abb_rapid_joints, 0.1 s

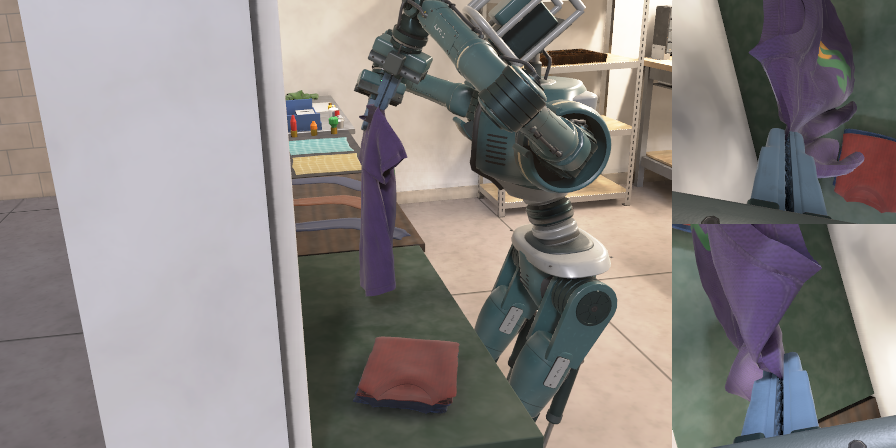R joints 108 53 -70 127 101 -85 -11, 380 -121 1211, 40 34 -85, 91 -7 41, 2. L joints 126 43 -76 107 115 -93 -48, 388 111 1307, 34 -29 -90, -78 44 -44, 2. Torso joints 434. Base. Camera 654 1480 1555, -11 -93 -34, -99 13 -5
T_ROB_R: MoveAbsJ [108.0,53.3,-69.8,127.5,100.7,-84.6,-11.5], vmax, fine, tool0;
T_ROB_R: g_MoveTo 2.5;
T_ROB_L: MoveAbsJ [126.0,43.1,-76.5,107.0,114.8,-93.2,-48.0], vmax, fine, tool0;
T_ROB_L: g_MoveTo 2.2;
Set_torso [433.9];
Set_base [0.0,0.0,0.0];

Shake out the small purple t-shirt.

T_ROB_R: MoveAbsJ [111.9,50.9,-69.8,126.2,99.6,-89.4,-10.3], vmax, fine, tool0;
T_ROB_R: g_MoveTo 0.0;
T_ROB_L: MoveAbsJ [127.5,44.3,-77.6,109.1,113.1,-92.1,-39.4], vmax, fine, tool0;
T_ROB_L: g_MoveTo 0.4;
Set_base [-0.1,0.1,0.0];
